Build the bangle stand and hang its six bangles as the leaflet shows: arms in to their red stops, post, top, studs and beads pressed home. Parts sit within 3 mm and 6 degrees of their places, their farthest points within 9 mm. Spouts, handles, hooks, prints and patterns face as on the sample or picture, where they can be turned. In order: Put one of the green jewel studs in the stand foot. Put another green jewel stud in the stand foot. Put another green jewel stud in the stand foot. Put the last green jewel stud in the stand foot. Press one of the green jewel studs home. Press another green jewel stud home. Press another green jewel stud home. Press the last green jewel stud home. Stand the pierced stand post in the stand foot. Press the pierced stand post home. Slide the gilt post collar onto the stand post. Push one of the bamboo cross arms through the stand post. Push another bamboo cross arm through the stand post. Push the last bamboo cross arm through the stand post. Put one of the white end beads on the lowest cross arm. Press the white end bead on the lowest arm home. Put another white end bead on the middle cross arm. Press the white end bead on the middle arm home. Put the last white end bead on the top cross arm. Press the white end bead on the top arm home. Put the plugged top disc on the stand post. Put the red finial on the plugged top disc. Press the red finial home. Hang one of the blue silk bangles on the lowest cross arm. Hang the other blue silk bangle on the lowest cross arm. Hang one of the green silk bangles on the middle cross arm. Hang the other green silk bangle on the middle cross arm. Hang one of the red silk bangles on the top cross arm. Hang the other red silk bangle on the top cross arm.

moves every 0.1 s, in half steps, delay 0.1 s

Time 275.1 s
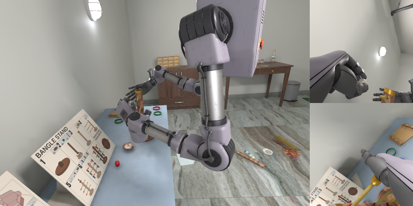C521 R460588516459524412423544547028t556604574i530640601m505654602r480644598l456623585e564579498 L464582459503506600576565494009t515466624i521443625m505441625r488457556l472460551e544587363

L526518530510496513500
L510510513
L501504502501500502500t501485495i499508497m500509496
Lt500488497i500506498m500507497
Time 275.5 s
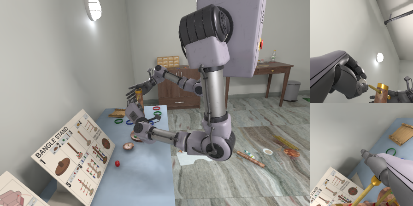C521 R460588516459524412423544547028t556604574i530640601m505654602r480644598l456623585e564579498 L469585465499500600570571501009t515466624i521443625m505441625r488457556l472460551e546587368

Lt500488496
hold
R500500494i500499500 L499500503t501487496
R498500486i500503496 L500500506
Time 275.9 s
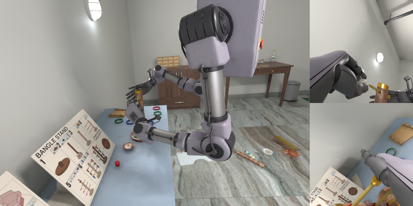C521 R460588516459524412423544547028t556604574i530640601m505654602r480644598l456623585e564579497 L468585464499500600570571501010t515467624i521443625m505441625r488457556l472460551e546587368

R498498479 L502498510
R497498477 L501498513
R497500484 L502498514
R498500490 L503498516
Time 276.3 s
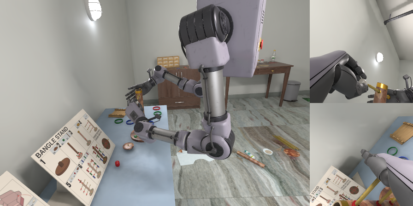C521 R459588512459524412423544547028t556604574i530640601m505654602r480644598l456623585e563580493 L469585467499500600570571501010t515467624i521443625m505441625r488457556l472460551e546587371

L501500517
Ri500499500 L501500517
Ri500503496 L500500515
L500500515
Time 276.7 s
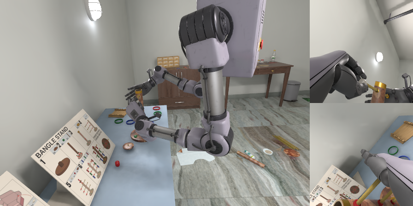C521 R459588511459524412423544547027t556604574i530639602m505654602r480644598l456623585e563580493 L469585470499500600570571501010t515466624i521443625m505441625r488457556l472460551e547587374

L499500513t502486496
Lt502484495i500507498m500508497
R500500494i500499500 Lt502482494i499508497
Ri500503496 L500500506t502481493m500509497
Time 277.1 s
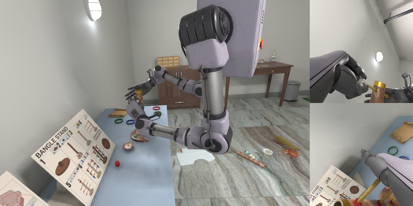C521 R459588512460524412423544547028t556604574i530640601m505654602r480644598l456623585e563580494 L469585472499500600570571501009t515466624i521443625m505442624r488457556l472460551e547587375

hold
hold
hold
Ri500499500 L498498501
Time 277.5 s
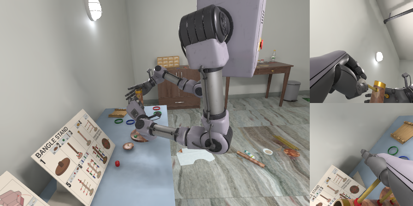C521 R459588512460524411423544547028t556604574i530640601m505654602r480644598l456623585e563580494 L469585472499500600570571501008t515466624i521443625m505442624r488457556l472460551e547587376

Ri500503496 L498498496
L500500489
L500500480
L501500476t501485495i499507497m500508496
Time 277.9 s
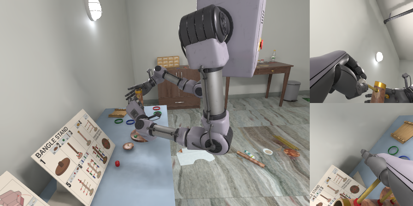C521 R459588511460524412423544547028t556604574i530640601m505654602r480644598l456623585e563580493 L469585470499500600570571501009t515466624i521443625m505441625r488457556l472460551e547587373

L501500476t501488497i500506498m500507497
Ri500499500 L500500480
Ri500503496 L501500487t501488496
hold
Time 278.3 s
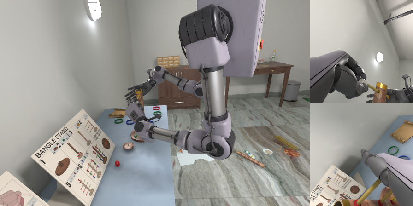C521 R459588511459524412423544547028t556604574i530639602m505654602r480644598l456623585e563580493 L469585465499500600570571501010t515466624i521443625m505441625r488457556l472460551e547587368

hold
hold
Ri500499500
Ri500502497
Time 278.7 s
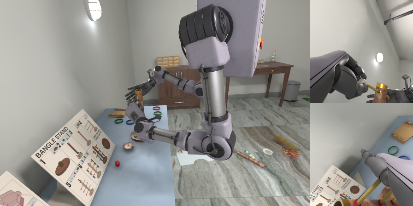C521 R459588511459524412423544547028t556604574i530641600m505654602r480644598l456623585e563580493 L469585465499500600570571501010t515466624i521443625m505441625r488457556l472460551e547587368

Ri500503496
L498498501
hold
hold
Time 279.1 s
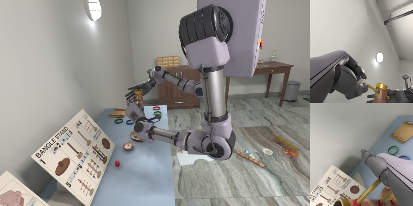C521 R459588511459524412423544547028t556604574i530640601m505654602r480644598l456623585e563580493 L469584465499500600570571501010t515466624i521443625m505441625r488457556l472460551e546587368

hold
R503500501 L501500502
R503500503
R504500498 L500500504
R501500493 L497500508
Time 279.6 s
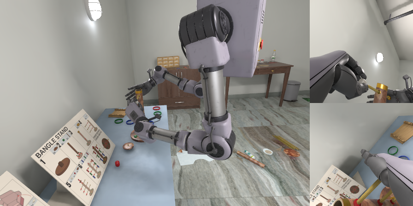C521 R460588511459524412423544547028t556604574i530640601m505654602r480644598l456623585e564581493 L469584466499500600570571501010t515466624i521443625m505441625r488457556l472460551e546587369

L497500508
L498500510
L498500512
L498500512
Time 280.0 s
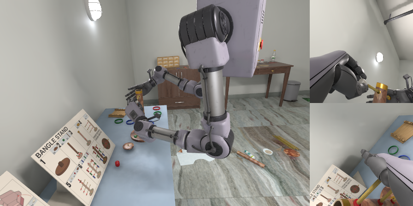C521 R460588511459524412423544547028t556604574i530640601m505654602r480644598l456623585e564581492 L468584468499500600570571501010t515466624i521443625m505441625r488457556l472460551e546587371

L498500512
L499500513
L500500515
L499500513
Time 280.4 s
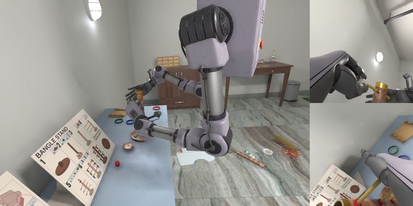C521 R460588511459524412423544547028t556604574i530640601m505654602r480644598l456623585e564581493 L468584470499500600570571501009t515466624i521443625m505441625r488457556l472460551e546587374

L500500511t500486495m500508496
L499500509t501484495i500508497m500509496
Lt501482494m500510496
L500500506
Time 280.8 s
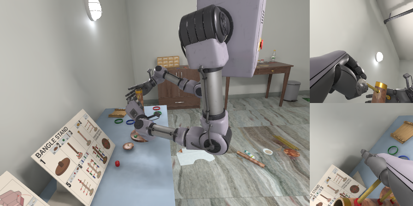C521 R460588511460524412423544547028t556604574i530640601m505654602r480644598l456623585e564580493 L468584471499500600570571501009t515466624i521444624m505442625r488457556l472460551e546587375

hold
Ri500499500 Lm500510495
Ri500503496 Lt501486496i500505498m500507497
Lt500495499i500502500m500503499
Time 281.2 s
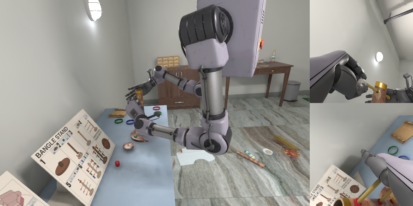C521 R460588511460524411423544547027t556604574i530638603m505654602r480644598l456623585e564580494 L468584471499500600570571501009t514466624i521444624m505442625r488457556l472460551e546587375

Lt500501500i500499500m500499500
hold
Li500499500m500499500
Lt500500499i500499500
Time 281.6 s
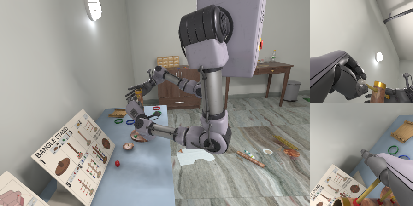C521 R460588511460524412423544547028t556604574i530640601m505654602r480644598l456623585e564581493 L468584472499500600570571501012t514468624i521443624m505440625r488457556l472460551e546587376

Ri500499500 Lt500502500i500497500m500498500
Ri500503496 Lt500502500m500498500
hold
L498500496i500497500m500498500r500502504l500501503
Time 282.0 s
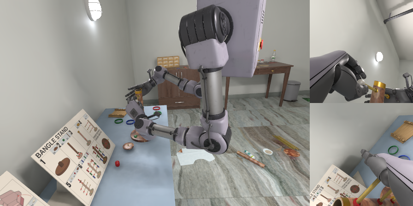C521 R460588511459524412423544547028t556604574i530640601m505654602r480644598l456623585e564581492 L468584472499500600570571501016t514470624i522440624m505438625r488457556l472460551e546587376

L498500490t501500500r500503506l500501504
Ri500499500 L496500484i500497501r500503506l500501505
Ri500503496 L496502480t501499500i500499501m500502500r500501507l501502507
L495500483t500496500i500503500m500505500
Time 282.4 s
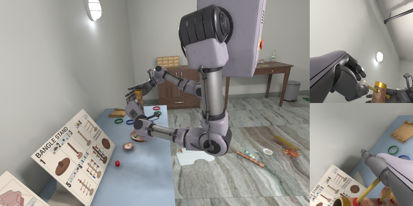C521 R460588511459524412423544547027t556604574i530639603m505654602r480644598l456623585e564581492 L467584469499500600570571501018t515470624i522437625m505437625r489460563l473462556e545587373

L497500488i500505500
L500500494t500496500i500505500m500505500
Ri500499500 Lt500497500i500504500m500505500
Ri500503496 L500500500t500497500i500505500m500505500
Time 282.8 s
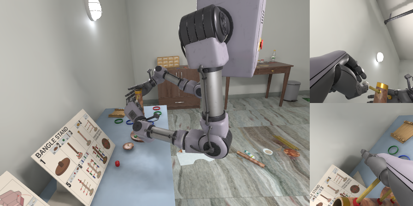C521 R460588511459524412423544547028t556604574i530640601m505654602r480644598l456623585e564581492 L467585467499500600570571501008t515465624i521442625m505443625r489460566l473463560e545587371

Lt500497500i500505500m500505500
L499500503t500497500i500505500m500505500
Lt500497500i500504500
L500500504t500497500
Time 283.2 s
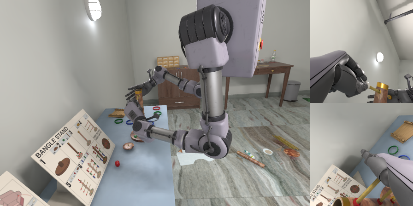C521 R460588511459524412423544547028t556604574i530641600m505654602r480644598l456623585e564581492 L467585468499500600570571501000t515462624i521448625m505449625r489460566l473463560e545587371

Ri500499500 L500500504t500496501
R500502494i500503496 L500500506t500496500
R497502488 L500500511t500498499i500503499m500502499
R495504478 L501500517t501494497i500505498m500504498r500500499l500499498
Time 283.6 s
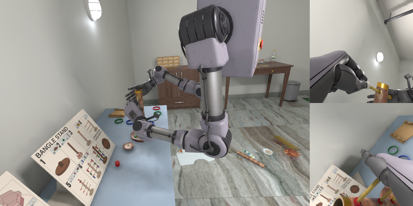C521 R460588510460524412423543547028t556604574i530640601m505654602r480644598l456623585e564581492 L467585468499500600570571501000t515460625i521448626m505448625r489460566l473463560e545587372

R496504469 L502500525r500500497l500500498
R495506463i500499500 L501500528l500500497
R494506459i500502497 L502500530r500500497l500500498
R492506460i500503496 L500498530
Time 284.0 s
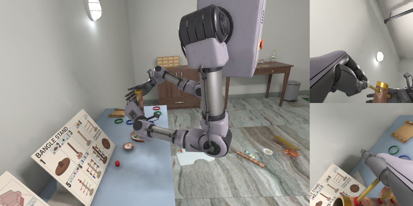C521 R460588510461525411422543546027t556604574i530639603m505654602r480644598l456623585e563581493 L467585469499501600570571500000t516460623i521449625m505446626r489460563l473462557e545587372

hold
L499498529
R494504466 L498498525
R495504472 L498498520
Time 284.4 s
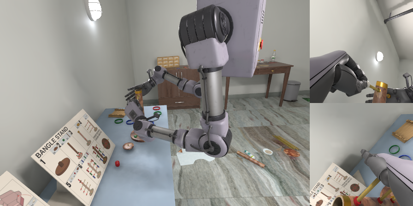C521 R460588510462524411422544545028t556604574i530640601m505654602r480644598l456623585e563580493 L467585469499501600570571500000t516459623i521449625m505446626r489460562l473462556e545587372

R496502480 L498498516
R498502486 L498498512
R499502492 L499498507l500499499
R498500494 L499498503
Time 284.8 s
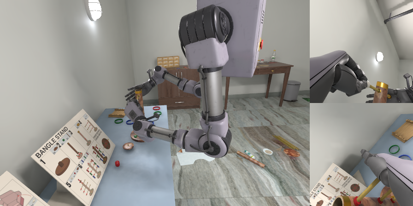C521 R460588510461524411422544545028t556604574i530640601m505654602r480644598l456623585e564580493 L467585468499500600570571500000t516459624i521449625m505447626r489460562l473462556e545587372

R498500496
L501500502
hold
hold
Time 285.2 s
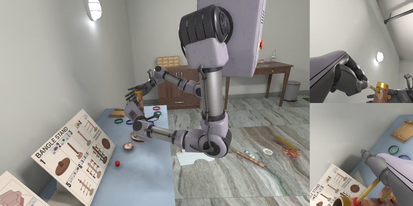C521 R460588510460524411423544547028t556604574i530640601m505654602r480644598l456623585e564581493 L467585468499500600570571501000t516460624i521449625m505449625r489460562l473461556e545587372

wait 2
R496500495 L502500504
hold
L502498504
hold
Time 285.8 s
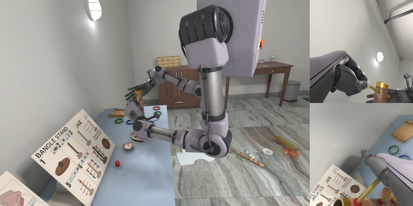C521 R459588510460524412423544547028t556604574i530640601m505654602r480644598l456623585e563581492 L467585468499500600570571501000t516460624i521449625m505449625r489460562l473461556e545587372

hold
R500500500 L500500500
R500500504i500499500 L500500496
R499502518i500503496 L499500481t500498499i500501499m500500499r500500501l500501501
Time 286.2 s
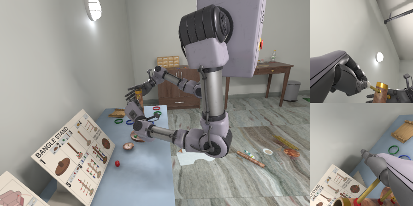C521 R459588511460524412423544547028t556604574i530640601m505654602r480644598l456623585e563581493 L467585468499500600570571501000t515459624i521449625m505451625r489460562l473461556e545587371

R500500530 L496500465498502501500t500499500i500499500m500497500r500500503l500501503
R500498530 L491504452490502502500t500505501i501493500m500491501r500500504l500501504
R500500522 L485508443481502501500t500509501i501489501m500488501
R500502511 L477514436473504503500t500512501i501488500m500487501
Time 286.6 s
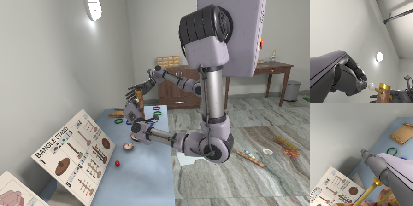C521 R459588516460524412423543547028t556604574i530640601m505654602r480644598l456623585e563579498 L466585460500505600570572496001t515461624i521445625m505445625r489460565l473462559e543587360

Ri500499500 L469516433467504505500t500512500i501488500m500488500
Ri500503496 L466516434465504504500t500512500i501489500m500489500
R500498500 L466514436465504504500t500511500i501489500m500489500
L469516437465504504500t500512500i501489500m500489500
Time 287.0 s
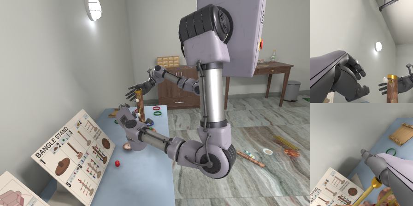C521 R459589517459524412423544547028t556604574i530639602m505654602r480644598l456623585e563579498 L460590446503529596567570477031t515476625i523430625m505430625r489460566l473462560e534582341

L468516435466504506500t500512500i501489500m500489500
L468516435464504507500t500512500i501489500m500489500
Ri500499500 L469516437465504504500t500511500i501489500m500489500
Ri500503496 L471516441467504503500t500511500i501489500m500489500
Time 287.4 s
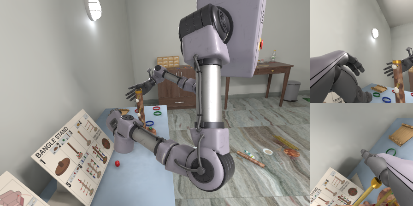C521 R459588517459524412423544547028t556604574i530640601m505654602r480644598l456623585e563579498 L453594431505553584563564456059t515490625i524416626m505416625r489460566l473462560e526574326

L473514446469504504500t500510500i501490500m500490500
L478510459476504504500
L487508475486502502500
L495506489
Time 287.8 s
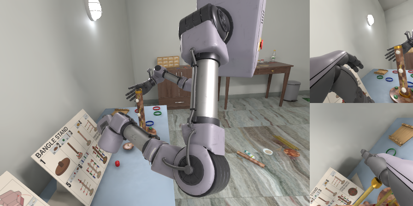C521 R459588517459524412423544547028t556604574i530640601m505654602r480644598l456623585e563579498 L448597420506569572560555442082t515501625i525405626m505405625r489460566l473462560e519568318

Ri500499500 L498502496498500501500
Ri500503496 L500500500
hold
hold
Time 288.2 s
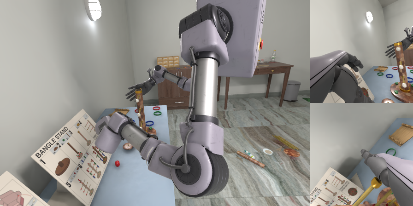C521 R459588517459524412423544547028t556604574i530639602m505654602r480644598l456623585e563579498 L447598419506571571560554441082t515502625i525405626m505405625r489460566l473462560e519567318

B497493495
Ri500499500 B492482487
Ri500503496 B485470478
B479460470
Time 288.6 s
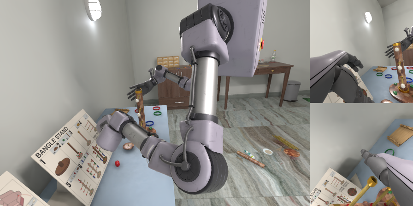C521 R466588522457524413424543549028t556604574i530639602m505654602r480644598l456623585e572579502 L451597425507571570559554440082t515502625i525405626m505405625r489460566l473462560e522567324

B474451463
B472446460
Ri500499500 B472446459
Ri500502497 B472447460
